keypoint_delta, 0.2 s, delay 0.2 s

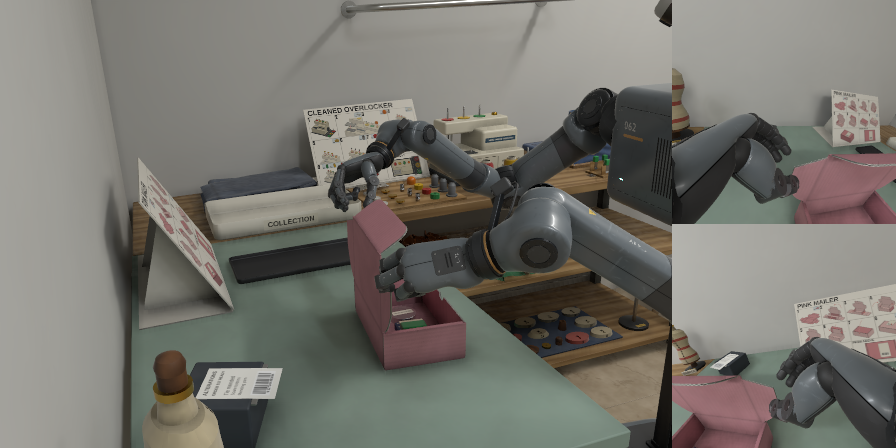R 21 372 1180, -1 64 -77, -99 -10 -7, 28, tips 17 24 123, 25 69 124, 6 69 125, -13 40 67. L 82 375 806, -28 64 72, 95 9 29, 30, tips 17 -24 124, 26 -70 125, 6 -70 125, -13 -40 66. Base. Camera 581, -2 33 94, 100 5 0

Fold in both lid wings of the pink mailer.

R490510484505500500496499499t500499500i500501500m500501500r500500501 L494508510503500500495499498t500501500i500500500m500500500r500499499 B500500500
